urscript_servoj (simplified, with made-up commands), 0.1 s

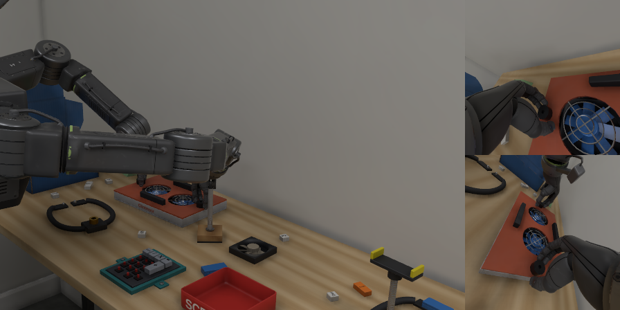R joints 82 23 -98 67 113 -49 -45, 593 -27 41, -1 -1 -100, 21 98 -1, 31, tips 13 17 105, 20 61 105, 6 60 105, -8 34 55, -18 33 49. L joints 102 30 -127 100 66 -81 135, 542 203 41, 0 -1 -100, -52 -85 1, 30, tips 13 -18 104, 20 -61 105, 5 -61 105, -8 -34 52, -18 -33 48. Torso joints 672. Base. Camera -202 -1167 629, 59 75 -31, 79 -61 3
right: servoj([1.4304, 0.3932, -1.7041, 1.1608, 1.9733, -0.8483, -0.7935])
right: rq_move(158)
right: set_thumb([0.013, 0.017, 0.105])
right: set_index([0.020, 0.061, 0.105])
right: set_middle([0.006, 0.060, 0.105])
right: set_ring([-0.008, 0.034, 0.055])
right: set_little([-0.018, 0.033, 0.049])
left: servoj([1.7811, 0.5150, -2.2232, 1.7406, 1.1472, -1.4140, 2.3515])
left: rq_move(160)
left: set_thumb([0.013, -0.018, 0.104])
left: set_index([0.020, -0.061, 0.105])
left: set_middle([0.005, -0.061, 0.105])
left: set_ring([-0.008, -0.034, 0.052])
left: set_little([-0.018, -0.033, 0.048])
set_torso([0.672])
set_base([0.000, 0.000, 0.0000])

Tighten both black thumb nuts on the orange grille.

right: servoj([1.4058, 0.3748, -1.6593, 1.1035, 2.0251, -0.9194, -0.9419])
right: rq_move(157)
right: set_index([0.020, 0.060, 0.105])
right: set_little([-0.018, 0.033, 0.050])
left: servoj([1.8126, 0.4678, -2.2691, 1.7088, 1.2256, -1.4190, 2.4193])
left: rq_move(159)
left: set_index([0.020, -0.061, 0.106])
left: set_ring([-0.008, -0.034, 0.054])
left: set_little([-0.018, -0.033, 0.049])
